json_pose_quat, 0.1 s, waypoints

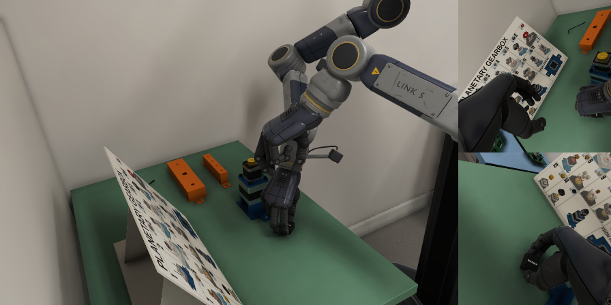R 454 65 17, 0 0 -100, 69 72 0, 26, tips 15 25 124, 24 66 126, 7 67 125, -10 40 60, -21 39 54. L 484 149 235, 0 0 -100, -97 25 0, 30, tips 15 -24 124, 24 -70 125, 6 -69 125, -10 -40 66, -21 -40 60. Base. Camera 667 742 607, -12 -87 -47, -98 18 -9
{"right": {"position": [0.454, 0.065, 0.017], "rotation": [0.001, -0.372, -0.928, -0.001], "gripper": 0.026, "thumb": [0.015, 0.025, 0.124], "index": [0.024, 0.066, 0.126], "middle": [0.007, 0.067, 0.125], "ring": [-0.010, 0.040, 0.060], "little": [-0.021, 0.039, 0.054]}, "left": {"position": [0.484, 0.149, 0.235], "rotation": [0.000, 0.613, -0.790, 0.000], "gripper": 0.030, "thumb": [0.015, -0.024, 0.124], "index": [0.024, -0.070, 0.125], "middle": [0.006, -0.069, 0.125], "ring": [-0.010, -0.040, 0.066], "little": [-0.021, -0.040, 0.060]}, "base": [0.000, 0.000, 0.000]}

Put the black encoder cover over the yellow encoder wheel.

{"right": {"position": [0.453, 0.064, 0.024], "rotation": [0.001, -0.368, -0.930, -0.001], "gripper": 0.012, "thumb": [0.016, 0.036, 0.122], "index": [0.023, 0.059, 0.124], "middle": [0.006, 0.064, 0.124], "ring": [-0.010, 0.041, 0.057], "little": [-0.021, 0.040, 0.053]}, "left": {"position": [0.483, 0.150, 0.235], "rotation": [0.001, 0.585, -0.811, 0.000], "gripper": 0.031, "little": [-0.022, -0.039, 0.059]}}
